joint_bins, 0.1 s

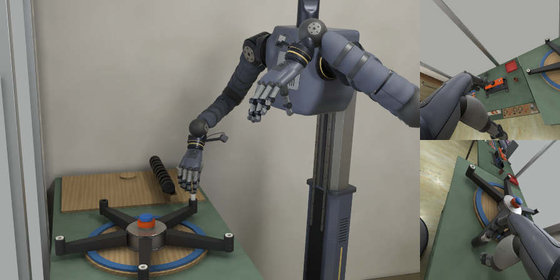R joints -18 49 -20 117 47 -43 -19, 338 -227 113, 0 0 -100, 69 72 0, 36, tips 15 21 124, 21 72 125, 4 72 125, -13 73 121, -28 75 109. L joints 43 72 -13 130 72 -96 42, 440 329 509, 0 0 -100, -100 0 0, 96, tips 15 12 123, 21 -106 124, 4 -106 125, -13 -107 122, -28 -104 102. Torso joints 901. Base. Camera 1241 1353 796, -50 -82 -27, -86 52 2

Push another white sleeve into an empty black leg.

130 127 126 124 129 129 125 97 128 128 128 128 128 128 128 128 128 128 128 128 128 128 128 130 127 127 128 127 127 128 255 128 128 128 128 128 128 128 128 128 128 128 128 128 128 128 128 128 128 128
